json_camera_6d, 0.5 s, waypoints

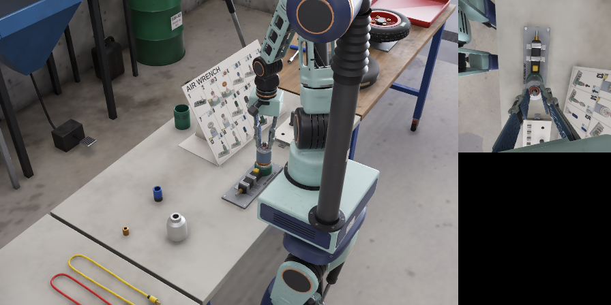R 114 -37 1747, 1 78 63, -96 -17 23, 27. Base. Camera 2029, -1 -78 -63
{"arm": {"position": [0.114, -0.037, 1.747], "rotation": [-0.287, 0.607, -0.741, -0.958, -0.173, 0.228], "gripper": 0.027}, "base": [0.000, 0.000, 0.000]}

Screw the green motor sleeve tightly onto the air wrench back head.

{"arm": {"position": [0.114, -0.037, 1.747], "rotation": [-0.292, 0.607, -0.739, -0.956, -0.177, 0.233], "gripper": 0.039}, "base": [0.000, 0.001, 0.000]}
